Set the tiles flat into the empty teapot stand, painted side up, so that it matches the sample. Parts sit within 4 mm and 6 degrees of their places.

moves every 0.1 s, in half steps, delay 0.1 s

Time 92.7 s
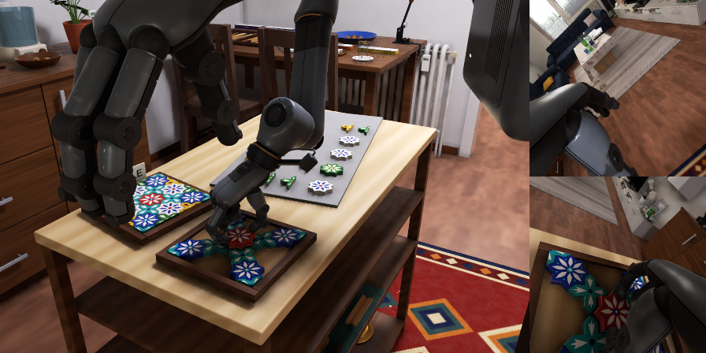C526 R487619432500600498409499459026t517517608i527575609m506545564r486543556e534515509 L482531324500600500565500576096t517513622i529394623m506393625r482393621e575483296

R500508500
R500510500
R500510500
R500508500
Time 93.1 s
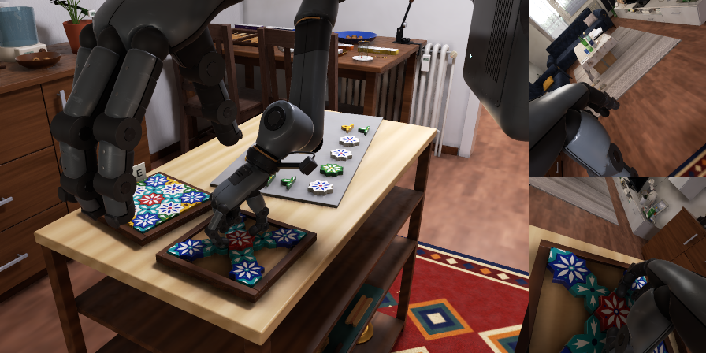C526 R487621432500600498409499458026t517517608i527575609m506545564r486543556e534517509 L482531323500600500565500576096t517513622i529394623m506393625r482393621e575483296

R500504500
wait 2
Rt501504500i500496499
R500498502t501500500i500499500
R500488502t500499500i500501500
R501478506500502500500t500498500i500502500
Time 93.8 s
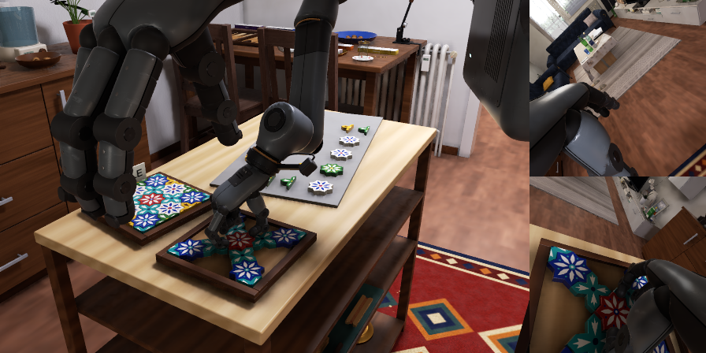C526 R487620432500600498409499458026t517517608i527575609m506545564r486543556e534516509 L482531323500600500565500576096t517513622i529394623m506393625r482393621e575483296

R505472520500506500500t499497500i500503500e508462515
R509470537500512500500t500494505i501507506m500499505r500498504e518460528
R511480563500520500500m500500506r500499505e532470544
R516494587500526500500m500500506r500499505e543480553
